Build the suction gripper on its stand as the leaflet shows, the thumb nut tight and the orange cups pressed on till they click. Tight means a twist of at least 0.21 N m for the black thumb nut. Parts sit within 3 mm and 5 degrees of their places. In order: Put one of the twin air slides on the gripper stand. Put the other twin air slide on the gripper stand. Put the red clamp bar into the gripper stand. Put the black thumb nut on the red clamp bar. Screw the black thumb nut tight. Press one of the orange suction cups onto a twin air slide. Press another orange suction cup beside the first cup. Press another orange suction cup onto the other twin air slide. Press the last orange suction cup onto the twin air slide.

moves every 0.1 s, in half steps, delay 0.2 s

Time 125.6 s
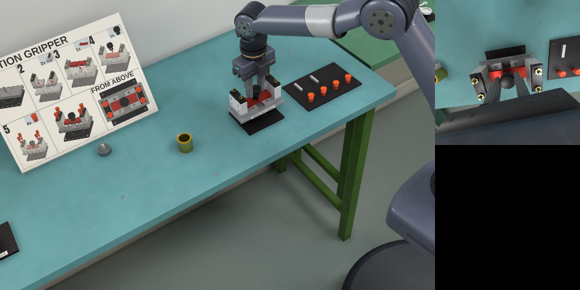C547 R507734513500600500577500564030e576647472

R502500499500604500500
R502500499500608500500
R502500499500610500500
R502500499500610500500
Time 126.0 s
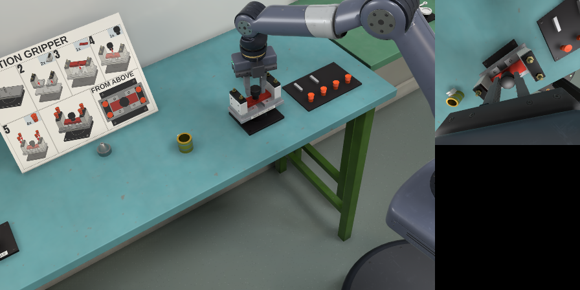C547 R507734513500600500599500514030e576647472

R502500499498608501500
R502500499498606501500
R502500499500608500500
R502500499500608500500
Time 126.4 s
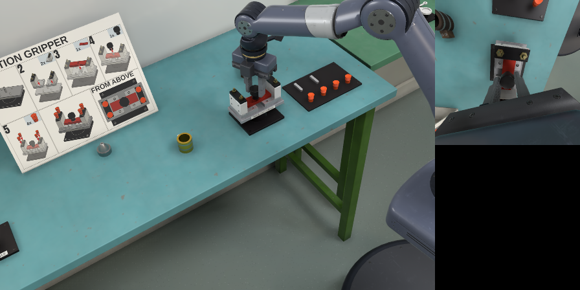C547 R508734513500600500570500429030e576646472

R500500500500610500500
R500500500498610501500
R501500502498608501500
R501500502500608500500
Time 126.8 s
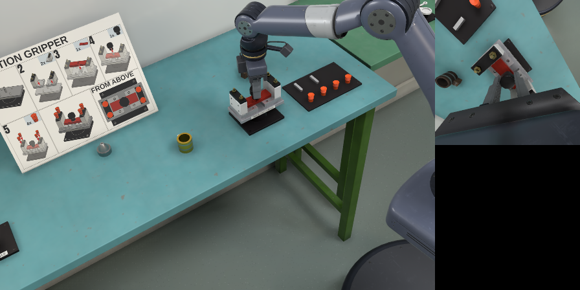C547 R508734513500600500494500400030e576647472

R501500502500608500500
R501500502501608502500
R501500502501610502500
R501500502500608500500
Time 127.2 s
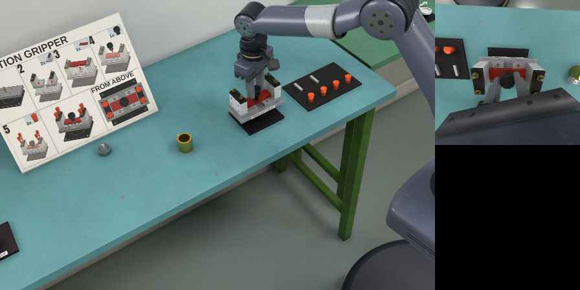C547 R508734513501600500430501429030e576647472

R501500502500608500500
R501500502500610500500
R504500503500608500500
R504500503500608500500
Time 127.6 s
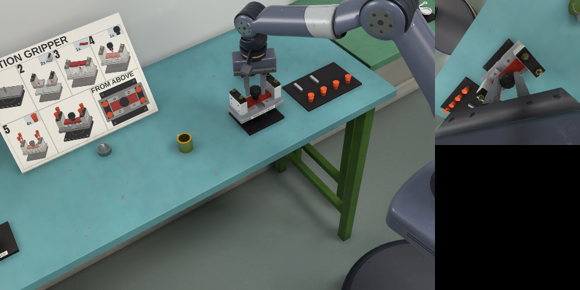C547 R507734513500600500401500514030e576647472

R504500503500602500500
R504500503500592500500
R502500499500572500500
R500500500500554500500
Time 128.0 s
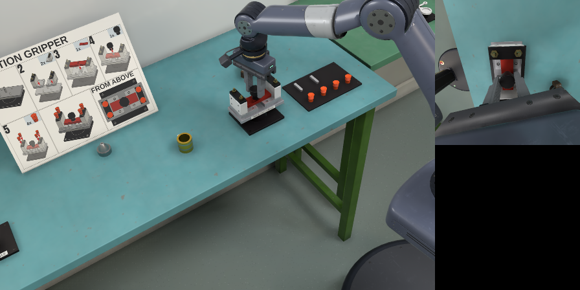C547 R507734513500600500433500574031e576647472

R500498500500532500500
hold
hold
R503498501501502502510
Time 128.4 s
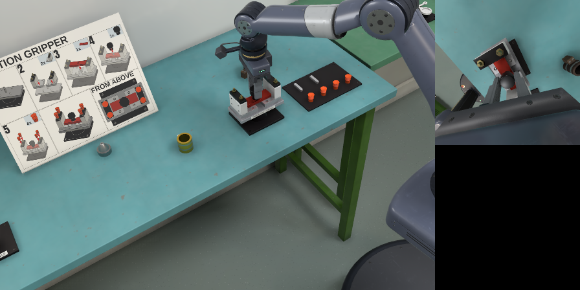C547 R507734513500600499467501594031e576647472

hold
hold
hold
hold
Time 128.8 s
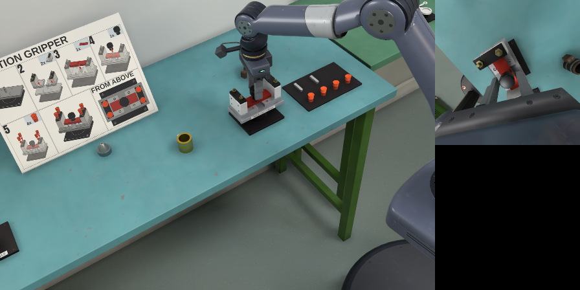C547 R507734513500600500468500595040e576647472

hold
R502474499
R504446500
R518424504494500506500
R533420509488498511493
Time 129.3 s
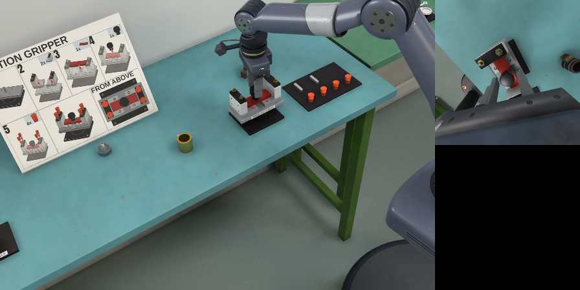C547 R507731513500600500468500595040e576646472

R549450514480496518500
R559486515476498523500
R565506519476502527500
R565514519479504528500
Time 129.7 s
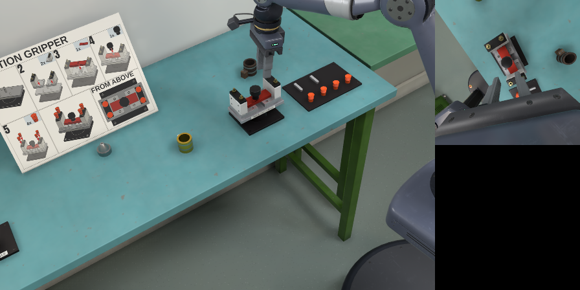C547 R515718515490599489467508594033e585640472

R564518521483508530500
R561518523487514530500
R561518523489518529500
R561518523492518527500
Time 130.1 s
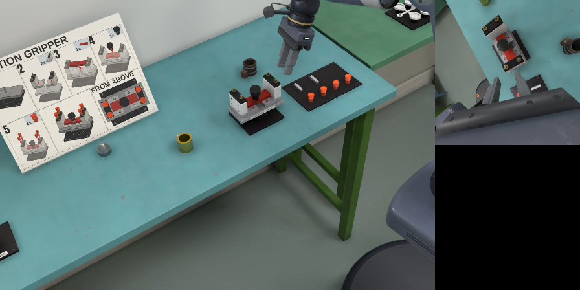C547 R531722521465590475470515594033e600634476

R562518525497522527500
R562518525498524526500
R561518528499526523500
R561518528503528521500
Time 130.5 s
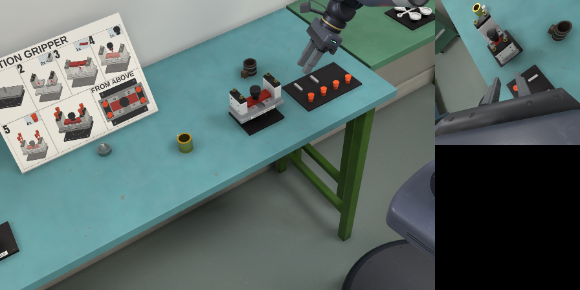C547 R542726526445581478481514597033e608632477

R562518530506530519500
R562518530509530516500
R563518531509530511500
R565520530510532510500
